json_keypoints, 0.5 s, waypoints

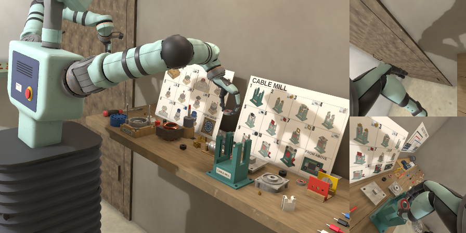R 454 -467 226, 1 -1 -100, 15 -99 1, 26, tips 13 21 104, 18 59 106, 3 60 105. L 484 349 262, 0 0 -100, -56 -83 0, 81, tips 13 10 103, 18 -89 104, 3 -90 105. Base. Camera -538 -1286 612, 64 70 -32, 75 -66 6
{"right": {"points": [453.6, -465.8, 345.7, 450.9, -444.3, 225.5, 457.5, -489.5, 225.9], "thumb": [13.0, 21.1, 104.3], "index": [18.1, 59.1, 105.7], "middle": [3.3, 59.8, 105.3]}, "left": {"points": [483.8, 349.5, 382.2, 455.2, 307.8, 262.3, 512.0, 390.8, 262.1], "thumb": [12.8, 10.4, 103.3], "index": [17.8, -89.1, 104.2], "middle": [3.4, -89.6, 105.2]}, "base": [0.0, 0.0, 0.000]}

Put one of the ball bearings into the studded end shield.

{"right": {"points": [440.4, -265.0, 351.9, 438.6, -250.1, 231.9, 441.6, -280.7, 232.0], "thumb": [13.6, 30.2, 102.2], "index": [17.7, 52.6, 104.5], "middle": [3.3, 57.2, 104.5]}, "left": {"points": [483.9, 350.6, 382.0, 455.3, 308.7, 262.2, 512.0, 391.8, 261.8], "thumb": [12.7, 10.3, 103.3], "index": [17.8, -89.0, 104.3], "middle": [3.4, -89.5, 105.2]}, "base": [0.1, 0.1, 0.000]}
